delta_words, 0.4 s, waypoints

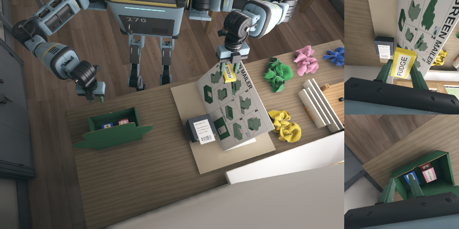R -287 919 418, -2 100 -7, 100 2 1, 34. L 282 747 484, 12 95 -29, 98 -7 17, 44. Base. Camera 1095, 6 93 36, 100 -7 0

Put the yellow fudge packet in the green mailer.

R right 0 L near 1 close 2 B517436538
